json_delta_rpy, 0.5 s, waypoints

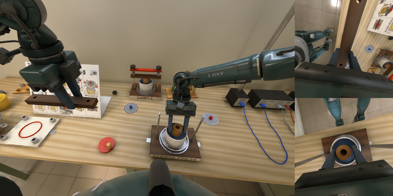R 399 -96 120, -41 0 -91, 0 100 0, 50. L 333 235 321, 0 -1 -100, 100 -1 0, 29. Base. Head 5 42. Camera 113 7 546, 74 6 -67, 9 -100 0

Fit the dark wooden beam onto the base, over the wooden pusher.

{"right": {"position": {"x": -1.0, "y": -0.1, "z": 21.0}, "grip": 0.48}, "left": {"position": {"x": 0.0, "y": 0.0, "z": 0.2}, "grip": 0.21}, "base": {"forward": 0.0, "left": 0.1, "turn_left": 0.0}, "head": {"pan": -0.2, "tilt": 0.0}}
